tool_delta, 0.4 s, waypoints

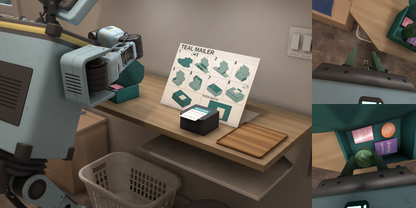R -263 647 1922, 10 99 10, 66 1 -75, 53. L -496 579 1930, 21 94 28, 82 -1 -58, 41. Base. Camera 738, -1 38 92, 100 2 0

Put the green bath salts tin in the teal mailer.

R495501538500499500498 L500500500500501500500 B500500500
